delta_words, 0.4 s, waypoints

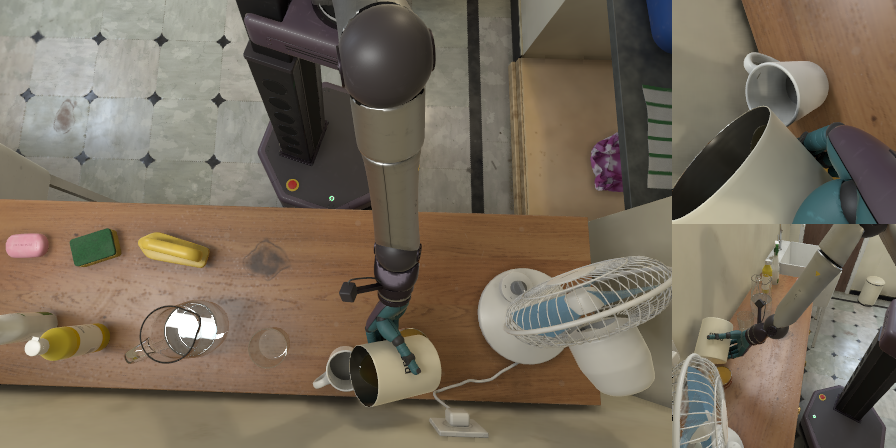R 105 822 -125, 33 10 -94, -44 90 -5, 96, tips 15 -15 122, 21 108 123, 4 101 126, -13 100 121, -28 99 105. Camera 976, -1 99 17, 100 1 0

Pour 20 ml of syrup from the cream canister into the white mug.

R down 2 near 3 tipright 1 close 7t502542504i500480505m500491501r501492501
